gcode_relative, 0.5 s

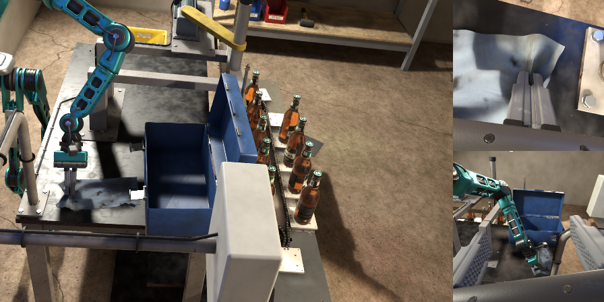R 350 -58 527, -8 99 -7, 96 9 26, 94. L 437 368 20, 59 4 -81, 6 -100 -1, 3. Camera 1567 627 1177, -76 13 -64, 6 99 14

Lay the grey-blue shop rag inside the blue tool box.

T2 G91 G1 X-0.8 Y4.1 Z13.9 A0.0 B0.2 C0.7 S0.4
